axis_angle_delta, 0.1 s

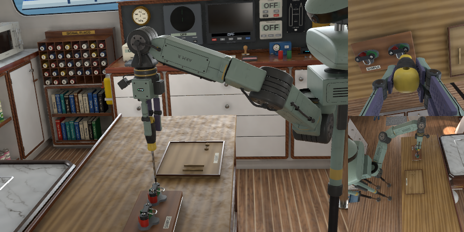R 729 187 247, 0 0 -100, -31 -95 0, 31. Base. Camera 584 1419 685, 6 -95 -31, -100 -4 -7

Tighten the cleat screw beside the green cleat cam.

position: 0.1 0.0 0.1; rotation: 0.00 0.00 1.00 29.5; gripper: 0.0
base: 0.0 0.0 0.0
